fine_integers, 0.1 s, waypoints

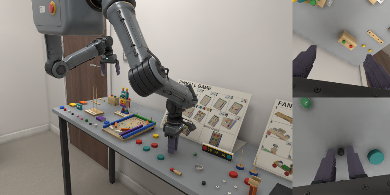R 273 -370 23, 0 0 -100, -97 -26 0, 25. L 434 302 251, 22 7 -97, -43 90 -3, 94. Base. Camera -486 -938 536, 68 67 -28, 71 -71 3
27312,-36972,2300,-24944,19076,44,2525,43381,30213,25140,-6562,28395,243,9400,0,0,0

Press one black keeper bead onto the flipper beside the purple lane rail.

27309,-36972,1600,-24972,18931,-64,2525,43346,30201,25133,-6398,28485,243,9400,0,-3,-2
